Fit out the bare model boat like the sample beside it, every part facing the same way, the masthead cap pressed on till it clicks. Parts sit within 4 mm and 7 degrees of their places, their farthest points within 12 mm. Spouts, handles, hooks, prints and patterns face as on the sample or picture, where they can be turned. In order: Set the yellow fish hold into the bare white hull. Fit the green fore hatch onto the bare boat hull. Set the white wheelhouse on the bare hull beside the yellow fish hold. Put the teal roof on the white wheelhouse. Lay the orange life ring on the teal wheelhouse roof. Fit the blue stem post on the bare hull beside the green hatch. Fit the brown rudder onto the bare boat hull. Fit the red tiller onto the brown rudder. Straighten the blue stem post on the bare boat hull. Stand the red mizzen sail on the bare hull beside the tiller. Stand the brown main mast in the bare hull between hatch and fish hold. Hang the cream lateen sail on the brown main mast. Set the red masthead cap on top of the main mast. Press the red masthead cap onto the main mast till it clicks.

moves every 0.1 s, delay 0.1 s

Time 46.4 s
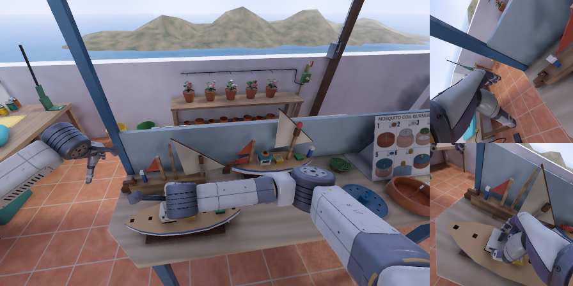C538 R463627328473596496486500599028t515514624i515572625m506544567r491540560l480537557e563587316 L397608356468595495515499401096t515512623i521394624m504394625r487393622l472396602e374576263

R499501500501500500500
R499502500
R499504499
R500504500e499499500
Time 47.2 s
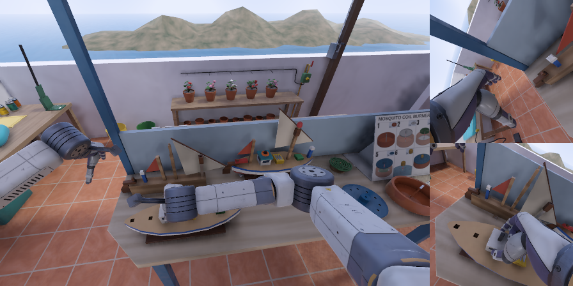C538 R463629328472596497487499599028t515514624i515572625m506544567r491540560l480537557e562587317 L397608356468595495515499401096t515512623i521394624m504394625r487393622l472396602e374576263

R503504500499500505500
R503505500499500504500
R502505500
R501502500500500501500
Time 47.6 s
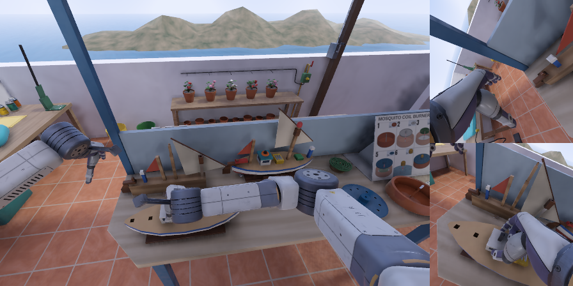C538 R463630328467594496487500599028t515514624i515572625m506544567r491540560l480537557e565589315 L397608356468595495515499401096t515512623i521394624m504394625r487393622l472396602e374576263

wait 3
Rt500509499i501491498l500499501
R499500500t499500500i500499500l500500501
Rt500498500i500502500l500501500
R500499500t500496500i500504500l500501499
R501496500t500491500i500513500m500500502r500500502l500501500
R502490500t500480500i500524500m500500504l500501501
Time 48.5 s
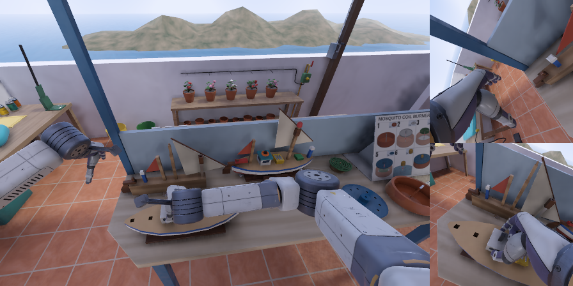C538 R463630328467594496487499599033t515512624i515575625m506544567r491540560l479538557e566589315 L397608356468595495515499401096t515512623i521394624m504394625r487393622l472396602e374576263

R503481501t500487500i500519500m500500505
R507475503500499500500m500500505r500500502l500501501
R518475511500495500500e523480504
R530480521501489499500r500500502l500500501
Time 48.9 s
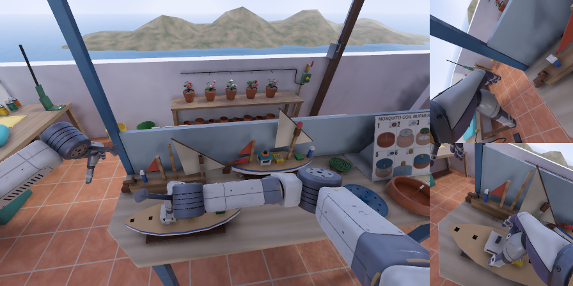C538 R465624328467594496486499599059t515496625i515597626m506544572r491540562l479539559e567586316 L397608356468595495515499401096t515512623i521394624m504394625r487393622l472396602e374576263

R540489530501484499500r499500502l500500501
R545498534500481498500
R546506535500481498500r500500502
R543512534501480499500
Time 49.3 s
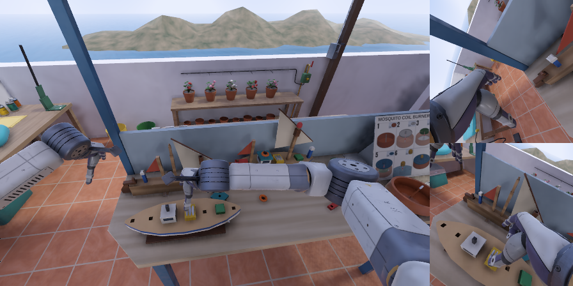C538 R478620338470595491468499595060t515496624i515597626m506544574r490540565l479539560e585579315 L397608356468595495515499401096t515512623i521394624m504394625r487393622l472396602e374576263

R541521531501480499500
R539527530501480499500e526490489
R538531529501480498500e517494492
R536532529501481498500e509499495
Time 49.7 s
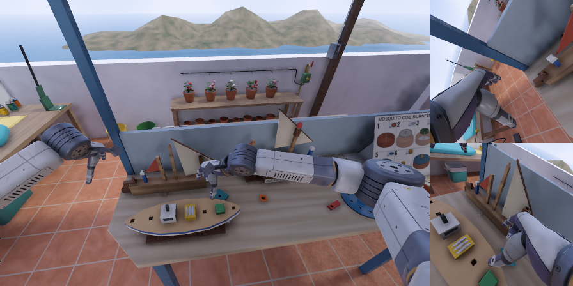C538 R495627350475595484444499583060t515496624i515597626m506544574r490540566l479539560e599575309 L397608356468595495515499401096t515512623i521394624m504394625r487393622l472396602e374576263

R530532524501484499500e503507496
R523531518501487499500e498511498
R513526509501492499500e496511499
R505520503500496499500
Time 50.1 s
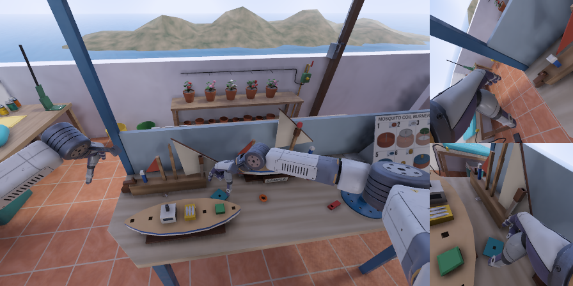C538 R507639359480596480428499569060t515496624i515597626m506544574r490540566l479539560e601576307 L397608356468595495515499401096t515512623i521394624m504394625r487393622l472396602e374576263

R500510499
hold
hold
hold
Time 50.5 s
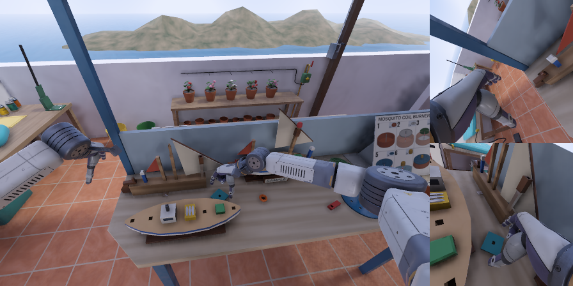C538 R509644360482596479425500566060t515496624i515597626m506544574r490540566l479539560e600578307 L397608356468595495515499401096t515512623i521394624m504394625r487393622l472396602e374576263

R499504500t500505500i500496500
R499509499
R498515498500499500500t500505500i500497500
R499517498t500505500i500497500
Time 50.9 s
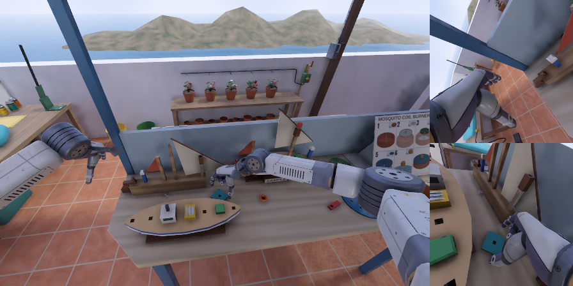C538 R508646360482596479425500566053t515501624i515594626m506544574r490540566l479539560e600579307 L397608356468595495515499401096t515512623i521394624m504394625r487393622l472396602e374576263

R499517499t500505500i500497500
R499514499t500505500i500497500
R498511499t500505500i500497500
R499508499t500504500i500497500
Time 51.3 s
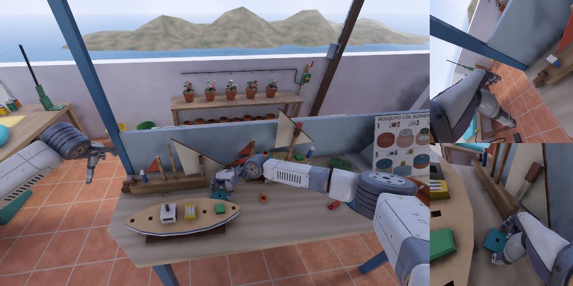C538 R508652359482596479425500566045t515507624i515590626m506544574r490540566l479539560e598582307 L397608356468595495515499401096t515512623i521394624m504394625r487393622l472396602e374576263

R500505500t500504500i500497500
Rt500504500i500497500
Rt500504500i500497500
Ri500497500
Rt500504500i500497500
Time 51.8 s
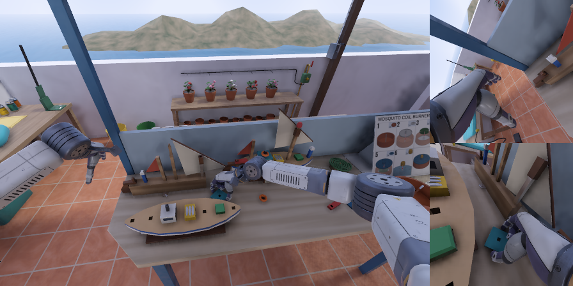C538 R508654359482596479425500566038t515511624i515584626m506544574r490540566l479539560e598583307 L397608356468595495515499401096t515512623i521394624m504394625r487393622l472396602e374576263

Ri500496500
Rt500504500
Rt500499500i500496500
Ri500496500
Rt500501500i500499500
Rt500508499i501494499m500500499r500500499l500500499
Rt500514499i501489499m500500497r500500497l501500497
Rt500515498i501487498
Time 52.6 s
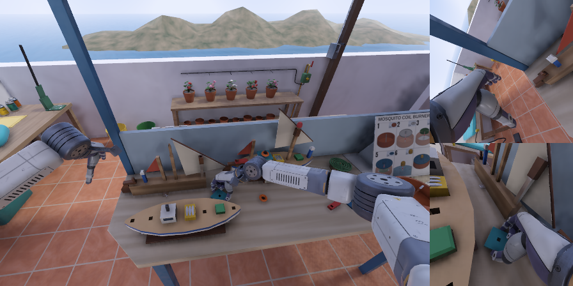C538 R508654359482596479425500566034t516513624i515580625m506544573r490540565l479539559e598583307 L397608356468595495515499401096t515512623i521394624m504394625r487393622l472396602e374576263

Rl502498499
Rl501499500
Rl501499501
Rl501499501
hold
Rl501499501
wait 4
R500493500
R500483500501501500500
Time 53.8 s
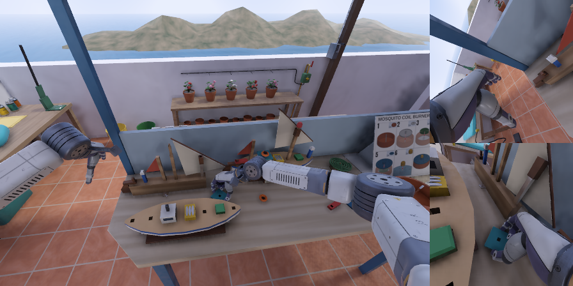C538 R508654359482596479425500566033t515513624i515579625m506544571r490540563l480536559e598583307 L397608356468595495515499401096t515512623i521394624m504394625r487393622l472396602e374576263

R499468500501504500500e509482502
R499458499500507500500e511477502
R499448499500510501500e513473501
R499442498500512501500
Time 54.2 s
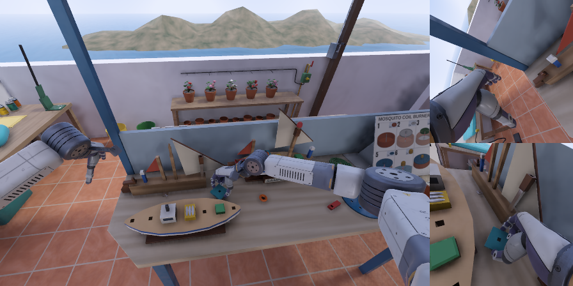C538 R508643359481596481428500569033t515514624i515580625m506544571r490540563l480536559e601577307 L397608356468595495515499401096t515512623i521394624m504394625r487393622l472396602e374576263

R497439497500514500500
R492441493499515500500
R481449485499516500500
R469459477500517500500
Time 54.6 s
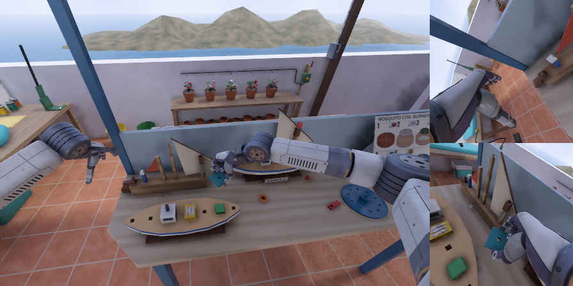C538 R506621358478596484441499581033t515514624i515580625m506544571r490540563l480536559e605568307 L397608356468595495515499401096t515512623i521394624m504394625r487393622l472396602e374576263

R458476469500516500500e475493517
R453489466500516500500e465500520
R451498463499515500500e454504522
R450500463499514500500e448508521
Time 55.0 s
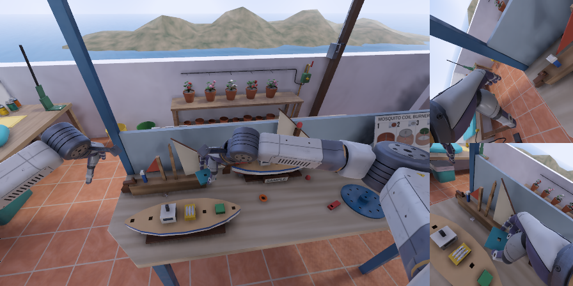C538 R492610347475596490460499592033t515514624i515580625m506544571r490540563l480536559e596565313 L397608356468595495515499401096t515512623i521394624m504394625r487393622l472396602e374576263

R451501463499514500500e442508519
R452502464500513500500e439508515
R458507468500512500500e444509510
R466513475500509500500
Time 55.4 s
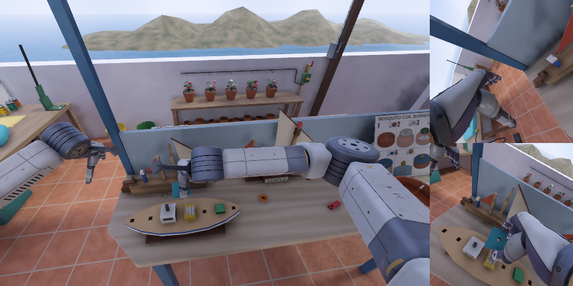C538 R473609333473596494478500598033t515514624i515580625m506544571r490540563l480536559e575567320 L397608356468595495515499401096t515512623i521394624m504394625r487393622l472396602e374576263

R481518486
R493518495500502500500
R500512500
hold
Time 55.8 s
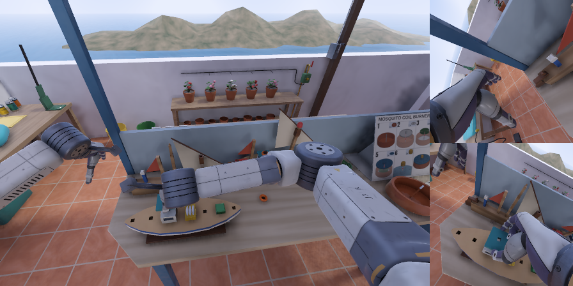C538 R464615327473596497486500599033t515514624i515580625m506544571r490540563l480536559e563572321 L397608356469595495515499401096t515512623i521394624m504394625r487393622l472396602e374576263

hold
hold
R499501499499500500500
R499503500498501500500
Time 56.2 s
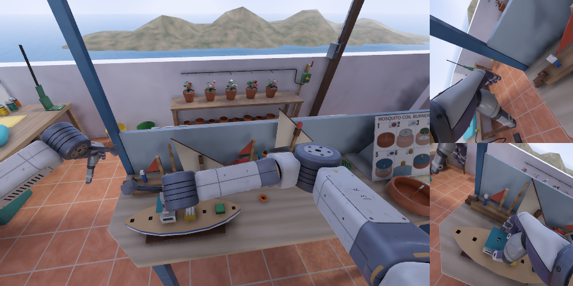C538 R464616327473596497486500599033t515514624i515580625m506544571r490540563l480536559e562573321 L397608356468595495515499401096t515512623i521394624m504394625r487393622l472396602e374576263

R499504500
R499504500
R500503499
R500503500
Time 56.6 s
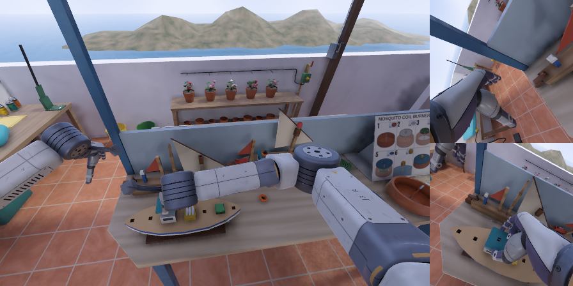C538 R463618327473596495487501599033t515514624i515580625m506544571r490540563l480536559e562574321 L397608356468595495515499401096t515512623i521394624m504394625r487393622l472396602e374576263

R500504500
R500505500
hold
hold
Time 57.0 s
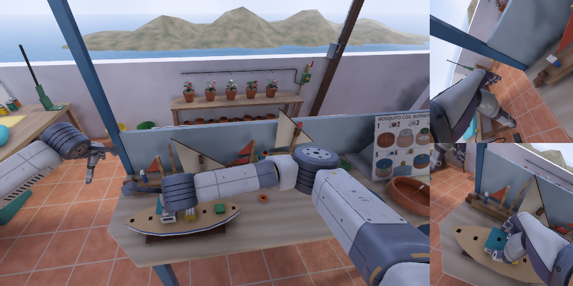C538 R463619327473596495487501599033t515514624i515580625m506544571r490540563l480536559e562574321 L397608356468595495515499401096t515512623i521394624m504394625r487393622l472396602e374576263

hold
R500498500
R500493501
R500492500
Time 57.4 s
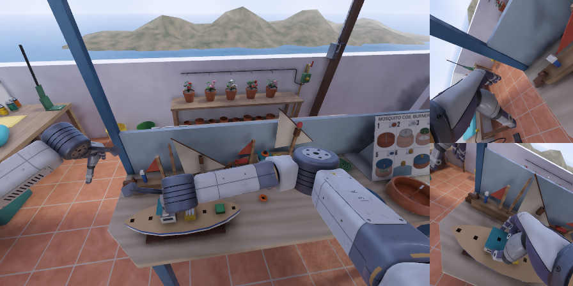C538 R464619326473596495487501599033t515514624i515580625m506544571r490540563l480536559e562575321 L397608356468595495515499401096t515512623i521394624m504394625r487393622l472396602e374576263

hold
hold
hold
R500502501
R501504501500500501500
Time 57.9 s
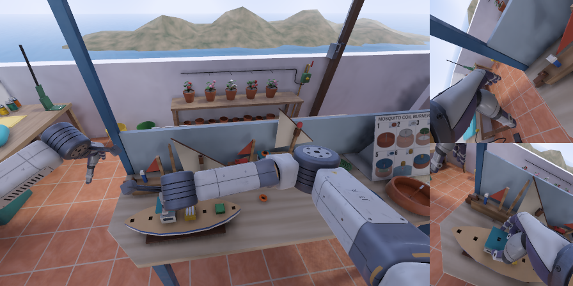C538 R464617327473596495487501599033t515514624i515580625m506544571r490540563l480536559e562574321 L397608356468595495515499401096t515512623i521394624m504394625r487393622l472396602e374576263

R501504501
R501503500
R500503500
R500504500
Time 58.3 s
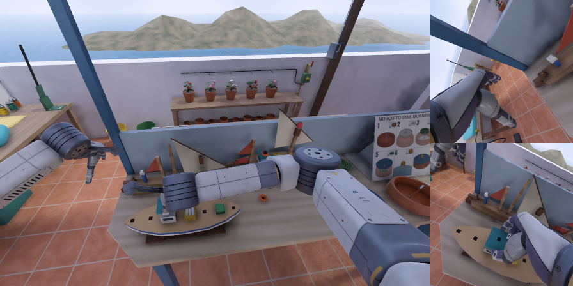C538 R464618327472596495487501599033t515514624i515580625m506544571r490540563l480536559e563575321 L397608356468595495515499401096t515512623i521394624m504394625r487393622l472396602e374576263

Re501497501
hold
R500500500
hold
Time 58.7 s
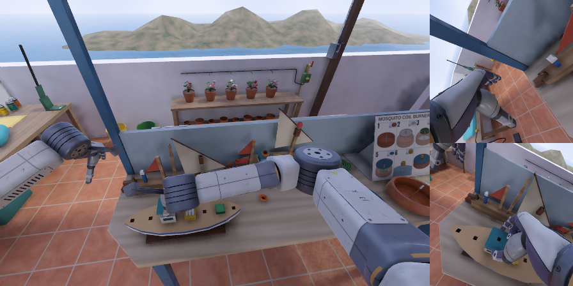C538 R464619327472596495487501599033t515514624i515580625m506544571r490540563l480536559e563574321 L397608356468595495515499401096t515512623i521394624m504394625r487393622l472396602e374576263

hold
R500505500
R500510500
R500513500
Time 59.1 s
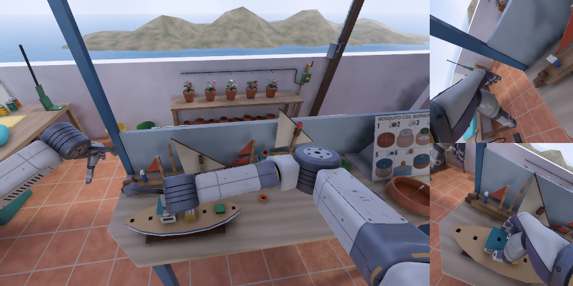C538 R464620327472596495487501599033t515514624i515580625m506544571r490540563l480536559e563574321 L397608356468595495515499401096t515512623i521394624m504394625r487393622l472396602e374576263

R500513501
R500511500
R500509500
hold
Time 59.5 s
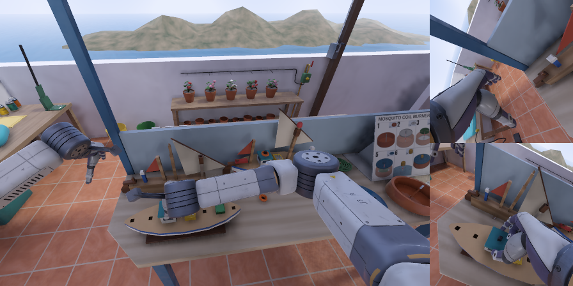C538 R464625327472596495487501599033t515514624i515580625m506544571r490540563l480536559e563577320 L397608356468595495515499401096t515512623i521394624m504394625r487393622l472396602e374576263

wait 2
Rt500507499i500494499
Rt500499500i500499500
Rt500498500i500502500
R500500501t500496500i500504500
R501496501t500490500i500510500m500500501r500500501l500501500
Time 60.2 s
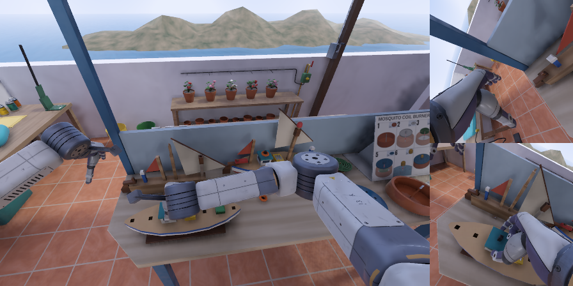C538 R464626327472596495487501599036t515512624i515582625m506544571r490540563l480536559e563578320 L397608356468595495515499401096t515512623i521394624m504394625r487393622l472396602e374576263

R502490501m500500502r500500502l499501500
R503479500m500500503
R507472501501498500500i500501500l499501500e507482504
R520473505503493498500r500500501l500501500e523478503
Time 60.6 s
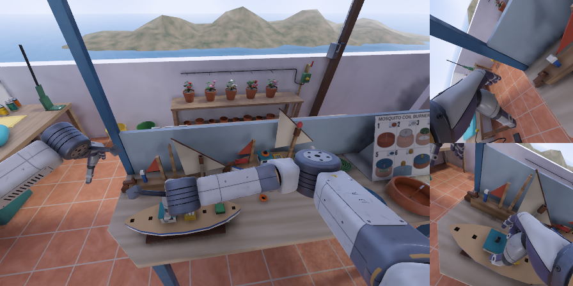C538 R465621327472596495487501599050t515503624i515591625m506544573r491540565l479537559e563576320 L397608356468595495515499401096t515512623i521394624m504394625r487393622l472396602e374576263

R533481510505487496500l500501500e539478499
R542491513506484494500l500501501e550483494
R545496514507482494500e553483490
R545500513507481493500 Le499498500
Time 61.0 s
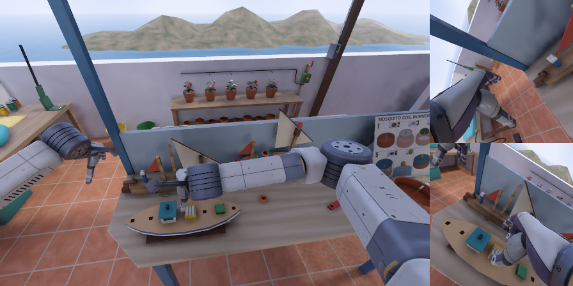C538 R477615331478598498471496595050t515502624i515591625m506544574r491540566l479538559e576569320 L397608356469595495515499401096t515512623i521394624m504394625r487393622l472396602e374576263

R545500513507481493500
R544501513507481494500
R544502513507481494500
R544504513507481494500
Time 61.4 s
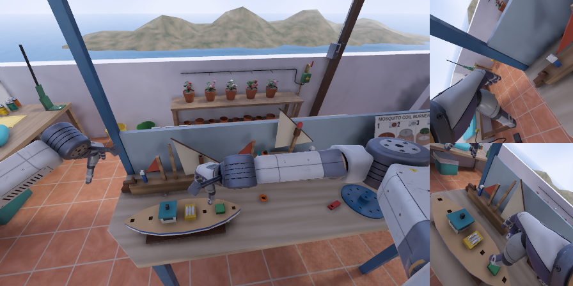C538 R495614336486599503447490584050t515502624i515591625m506544574r491540566l479539560e596563314 L397608356468595495515499401096t515512623i521394624m504394625r487393622l472396602e374575263

R543507513507482493500
R543511513507482493500e536488474
R542513512507481493500e531487475
R541516512507481494500
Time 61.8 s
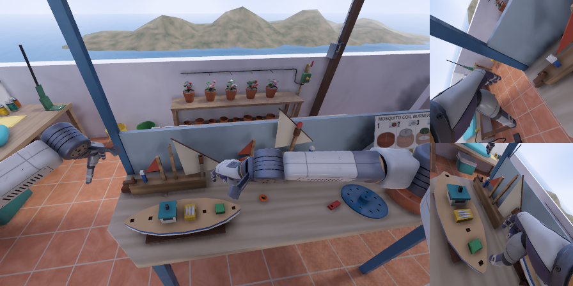C538 R512617341494599510427489567050t515502624i515591625m506544574r491540566l479539560e612559304 L397608356469595495515499401096t515512623i521394624m504394625r487393622l472396602e373575263

R540518512507481494500
R540521512508481494500
R540522512508481493500
R540523511507481493500
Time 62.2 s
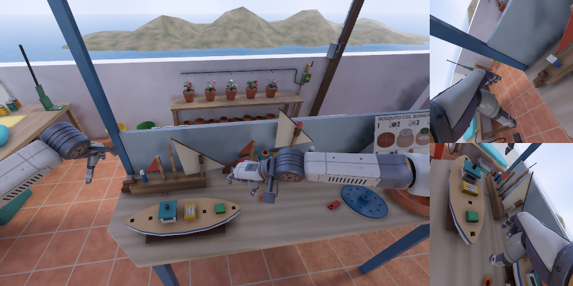C538 R528625346498598519411490545050t515502624i515591625m506544574r491540566l479539560e621556295 L397608356468595495515499401096t515512623i521394624m504394625r487393622l472396602e373575263

R540522511507481493500
R540522511508481494500
R539523511508481494500
R535524510507483494500e505506493
